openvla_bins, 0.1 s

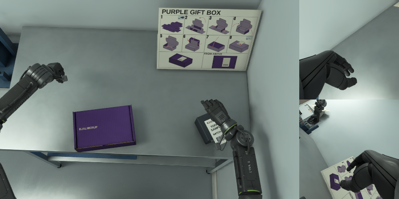R 219 26 1214, -32 -38 87, -51 -70 -49, 15, tips 12 20 104, 13 58 105, 5 37 62, -8 34 56, -18 33 50. L -364 -88 1269, 9 46 88, 7 88 -47, 12, tips 13 -27 105, 17 -52 106, 4 -51 105, -10 -52 102, -23 -54 92. Base. Camera 2160, 1 -34 -94

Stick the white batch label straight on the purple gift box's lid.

128 128 128 128 128 128 48 128 128 128 128 128 128 128 128 128 128 128 128 128 128 128 128 128 128 128 128 128 37 128 128 128 128 128 128 128 128 128 128 128 128 128 128 128 131 133 123
